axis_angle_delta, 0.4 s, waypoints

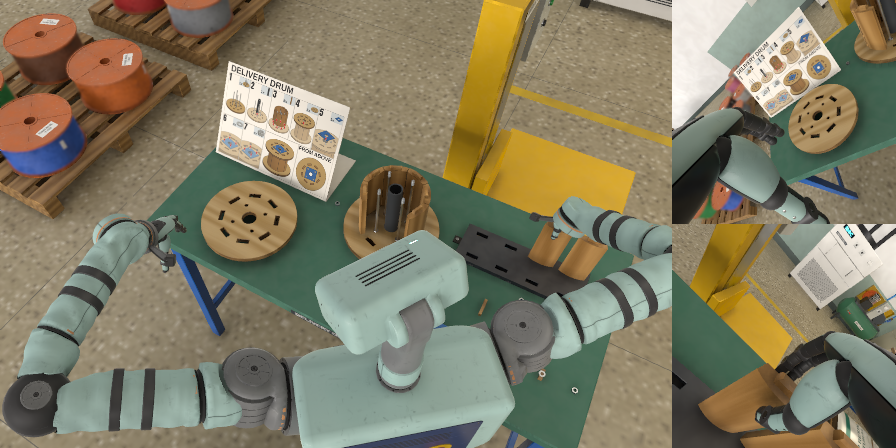R 396 -542 168, -1 0 -100, 76 -65 -1, 35, tips 13 16 104, 18 63 106, 4 63 106. L 398 379 346, 0 0 -100, -94 34 0, 81, tips 13 10 103, 18 -89 104, 3 -90 105. Base. Camera -258 133 1289, 57 -9 -82, -18 -98 -1

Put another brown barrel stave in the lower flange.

right position: 0.0 0.0 0.1; gripper: 1.1; thumb: 0.0 1.0 0.0; index: 0.0 -1.0 0.0; middle: 0.0 -1.0 0.0
left position: 0.0 0.0 0.0
base: 0.0 0.0 0.0
